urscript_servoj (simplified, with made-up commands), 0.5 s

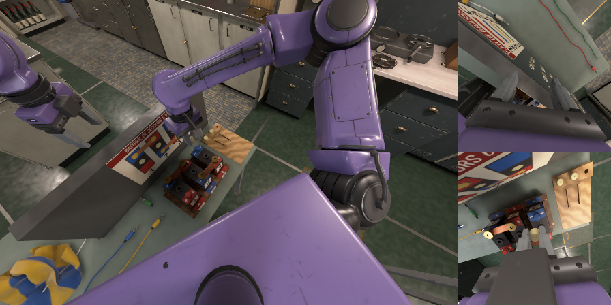R joints 124 25 63 110 -40 -84 77, 427 -48 217, 0 0 -100, 34 -94 0, 20. L joints 116 46 81 97 -30 -121 -27, 502 198 323, 0 0 -100, 88 -48 0, 66. Torso joints 818. Base. Head -27 62. Camera 107 -30 665, 42 -22 -88, -46 -89 0
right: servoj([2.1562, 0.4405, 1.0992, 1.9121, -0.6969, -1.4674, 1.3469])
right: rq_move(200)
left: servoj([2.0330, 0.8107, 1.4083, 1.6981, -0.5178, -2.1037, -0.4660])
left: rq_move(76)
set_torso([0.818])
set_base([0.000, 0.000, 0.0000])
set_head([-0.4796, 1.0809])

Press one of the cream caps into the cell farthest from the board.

right: servoj([2.1788, 0.1355, 1.1825, 1.9764, -0.7067, -1.3057, 1.6299])
right: rq_move(229)
left: servoj([2.0307, 0.8110, 1.4087, 1.6985, -0.5213, -2.1011, -0.4674])
set_torso([0.819])
